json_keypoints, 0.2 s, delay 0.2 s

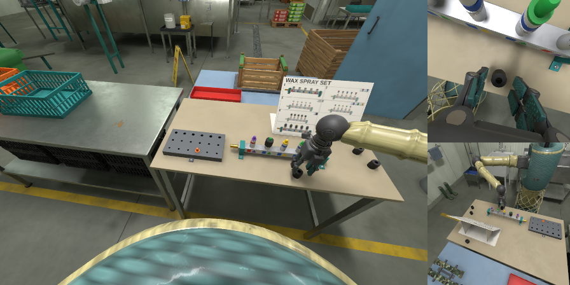R 561 -304 34, 0 1 -100, 0 -100 -1, 52. Base. Camera 128 11 617, 66 10 -74, 15 -99 0
{"arm": {"points": [561.2, -305.3, 153.9, 561.3, -268.0, 34.3, 561.2, -340.3, 33.6]}, "base": [0.0, 0.0, 0.000]}

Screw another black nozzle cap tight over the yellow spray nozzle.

{"arm": {"points": [561.8, -305.4, 120.8, 561.9, -268.2, 1.1, 561.7, -340.5, 0.5]}, "base": [0.1, 0.0, 0.000]}
